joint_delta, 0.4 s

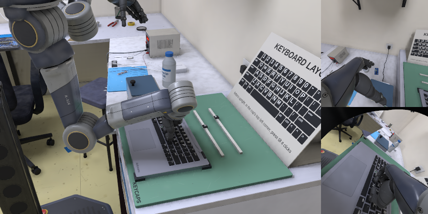R joints 42 18 -13 93 44 -114 -88, 390 -279 26, 0 1 -100, 26 97 1, 7, tips 17 31 107, 18 61 108, 7 45 64, -10 42 57, -22 41 52. L joints -62 84 70 127 -54 -95 -20, 451 137 283, 16 -48 -86, -91 -41 6, 96, tips 15 12 123, 21 -106 124, 4 -106 125, -13 -107 122, -28 -104 102. Torso joints 662. Base. Camera 46 -962 607, 36 77 -53, 90 -43 0

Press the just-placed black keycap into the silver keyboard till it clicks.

R487502535506612486538534t498477514i497527515m500499509r501497505l500498504 B500500500
